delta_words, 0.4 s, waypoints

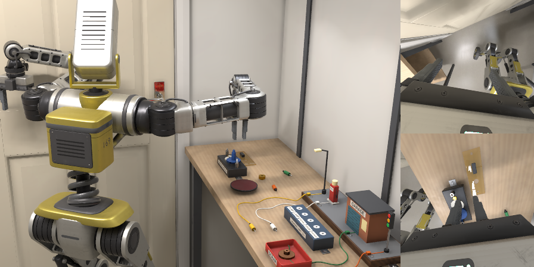R 153 733 2021, 0 100 0, 97 0 25, 27. L -643 601 1932, 0 100 0, 95 0 -32, 110. Base. Camera 846, 0 34 94, 100 -1 0

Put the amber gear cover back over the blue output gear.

R right 18 down 46 away 60 tipaway 0 B500500500
